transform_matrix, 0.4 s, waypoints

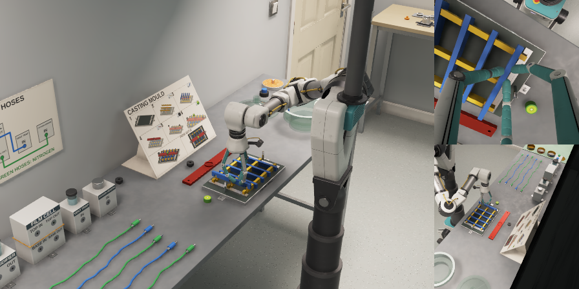R 384 -88 63, -1 -7 -100, 13 99 -7, 15, tips 0 -11 201, 14 6 199, -13 7 199. Base. Camera -425 1568 1298, 41 -76 -51, -88 -48 0
matrix: -0.992 0.128 -0.011 0.384 0.129 0.990 -0.065 -0.088 0.002 -0.066 -0.998 0.063; gripper: 0.015; thumb: 0.000 -0.011 0.201; index: 0.014 0.006 0.199; middle: -0.013 0.007 0.199
base: 0.000 0.000 0.000

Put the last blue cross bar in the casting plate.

matrix: -0.992 0.129 -0.010 0.384 0.129 0.990 -0.065 -0.089 0.002 -0.066 -0.998 0.053; gripper: 0.000; thumb: 0.000 0.006 0.195; index: 0.011 -0.006 0.196; middle: -0.011 -0.004 0.196
